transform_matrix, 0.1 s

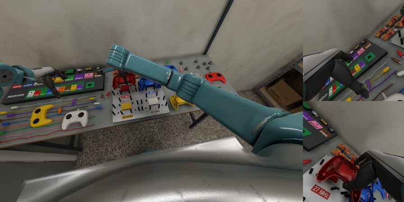R 562 50 107, -1 -1 -100, 100 -5 -1, 39, tips 15 9 124, 15 83 125, 6 45 63. L 529 360 142, 1 0 -100, -100 0 -1, 96, tips 15 12 123, 21 -106 124, 4 -106 125. Base. Camera 140 -12 531, 50 -10 -86, -19 -98 0
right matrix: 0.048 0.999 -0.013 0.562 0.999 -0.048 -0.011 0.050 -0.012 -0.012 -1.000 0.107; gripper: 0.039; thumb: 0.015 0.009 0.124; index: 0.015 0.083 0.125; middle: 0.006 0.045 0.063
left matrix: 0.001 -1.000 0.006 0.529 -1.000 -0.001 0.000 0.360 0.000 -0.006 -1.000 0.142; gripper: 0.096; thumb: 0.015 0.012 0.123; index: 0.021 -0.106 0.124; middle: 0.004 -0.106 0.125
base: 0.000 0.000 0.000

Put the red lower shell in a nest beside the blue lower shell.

right matrix: 0.048 0.999 -0.005 0.568 0.999 -0.048 -0.003 0.063 -0.003 -0.005 -1.000 0.093; gripper: 0.024; thumb: 0.016 0.019 0.124; index: 0.016 0.074 0.125
left matrix: 0.001 -1.000 0.006 0.529 -1.000 -0.001 -0.001 0.360 0.001 -0.006 -1.000 0.142
